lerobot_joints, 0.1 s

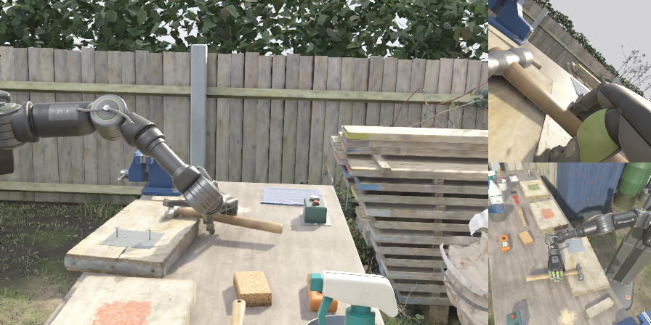R joints 104 37 -45 58 -78 89 56, 478 -458 31, 33 28 -90, 79 45 42, 44, tips 16 20 113, 25 81 114, 6 80 114, -11 80 111, -28 77 99. Torso joints 789. Camera -514 -1638 537, 66 72 -22, 74 -67 3
{"j1.pos": 103.9, "j2.pos": 36.8, "j3.pos": -45.4, "j4.pos": 57.7, "j5.pos": -77.9, "j6.pos": 88.8, "j7.pos": 56.0, "grip.pos": 53, "thumb_x.pos": 16.0, "thumb_y.pos": 20.1, "thumb_z.pos": 113.4, "index_x.pos": 24.6, "index_y.pos": 81.1, "index_z.pos": 113.6, "middle_x.pos": 6.0, "middle_y.pos": 80.0, "middle_z.pos": 114.0, "ring_x.pos": -11.4, "ring_y.pos": 80.2, "ring_z.pos": 111.0, "little_x.pos": -27.7, "little_y.pos": 76.9, "little_z.pos": 98.6, "t1.pos": 789.5}

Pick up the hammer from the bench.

{"j1.pos": 103.9, "j2.pos": 36.8, "j3.pos": -45.4, "j4.pos": 57.7, "j5.pos": -77.9, "j6.pos": 88.8, "j7.pos": 56.0, "grip.pos": 45, "thumb_x.pos": 16.0, "thumb_y.pos": 25.0, "thumb_z.pos": 113.4, "index_x.pos": 24.7, "index_y.pos": 80.3, "index_z.pos": 113.6, "middle_x.pos": 6.5, "middle_y.pos": 75.6, "middle_z.pos": 114.0, "ring_x.pos": -11.4, "ring_y.pos": 75.4, "ring_z.pos": 111.0, "little_x.pos": -27.7, "little_y.pos": 72.2, "little_z.pos": 99.5, "t1.pos": 789.5}
